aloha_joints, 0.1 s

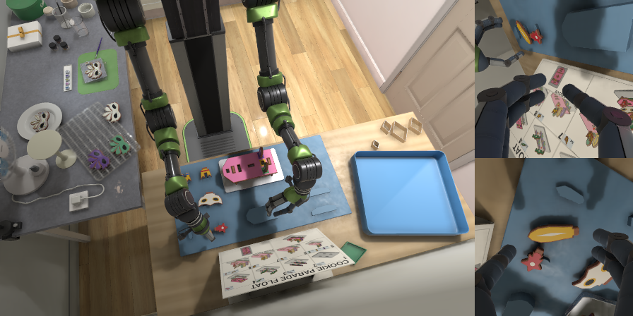R joints -4 31 69 19 -65 152, 709 -144 82, -2 1 -100, -86 -50 1, 93, tips 0 -56 146, 12 54 147, -12 54 146. L joints 2 32 75 7 -86 -95, 726 130 159, 23 -72 -66, 30 70 -65, 20, tips 0 19 146, 12 -18 147, -12 -18 147. Torso joints 703. Base. Camera 904 -37 1172, -38 8 -92, 23 97 -1
[0.035, 0.563, 1.312, 0.115, -1.496, -1.662, 0.16, 0.000, 0.019, 0.146, 0.012, -0.018, 0.147, -0.012, -0.018, 0.147, -0.070, 0.543, 1.209, 0.327, -1.140, 2.644, 0.73, 0.000, -0.056, 0.146, 0.012, 0.054, 0.147, -0.012, 0.054, 0.146, 0.703, 0.000, 0.000, 0.000]

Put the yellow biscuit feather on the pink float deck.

[0.030, 0.560, 1.316, 0.115, -1.497, -1.662, 0.16, 0.000, 0.018, 0.146, 0.012, -0.017, 0.147, -0.012, -0.018, 0.147, -0.069, 0.544, 1.209, 0.332, -1.145, 2.635, 0.71, 0.000, -0.051, 0.146, 0.012, 0.050, 0.147, -0.012, 0.050, 0.146, 0.703, 0.000, 0.000, 0.000]
